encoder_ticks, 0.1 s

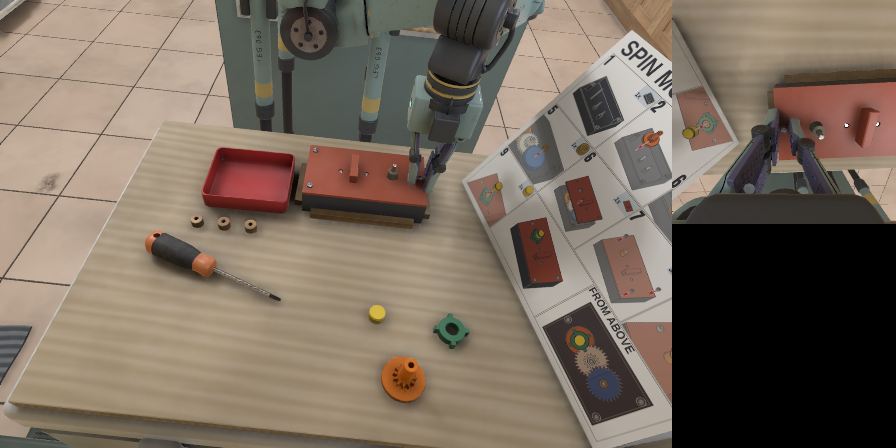R joints -95 103 68 115 68 104 155, 553 232 79, 0 0 -100, 0 -100 0, 12. Torso joints 563. Base. Camera 1032 135 516, -63 -3 -78, -14 99 7
963,3222,2817,3357,2820,3229,3808,12,563,0,0,2048

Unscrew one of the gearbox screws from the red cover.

963,3222,2817,3357,2820,3229,3808,0,563,0,0,2048
